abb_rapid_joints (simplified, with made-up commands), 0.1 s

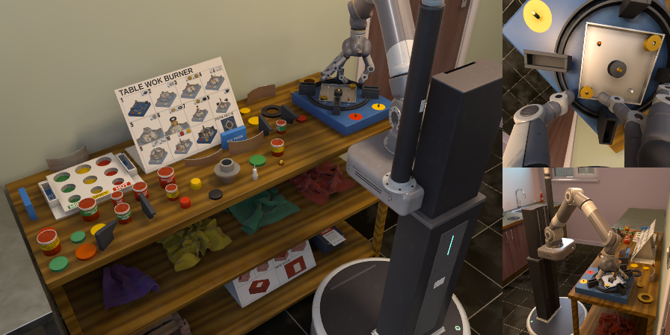R joints 15 35 -13 90 -10 73 -104, 582 -232 102, -7 7 -99, 61 79 1, 41, tips 0 -33 176, 30 122 159, 0 31 178, -30 122 160. Torso joints 743. Base. Camera -755 1002 1010, 70 -39 -60, -51 -86 -4
MoveAbsJ [15.5,34.8,-13.0,90.0,-10.0,72.7,-104.4], v10, fine, tool0;
g_MoveTo 41.1;
Set_thumb [0.0,-33.1,176.0];
Set_index [30.3,122.4,159.1];
Set_middle [0.0,31.3,178.1];
Set_ring [-30.3,121.6,159.8];
Set_torso [742.9];
Set_base [0.0,0.0,0.0];

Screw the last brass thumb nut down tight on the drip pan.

MoveAbsJ [17.3,33.8,-10.9,91.3,-11.0,71.2,-112.0], v100, fine, tool0;
g_MoveTo 77.4;
Set_thumb [0.0,-52.0,176.0];
Set_index [30.3,125.2,156.4];
Set_middle [0.0,49.7,178.2];
Set_ring [-30.3,125.5,156.0];
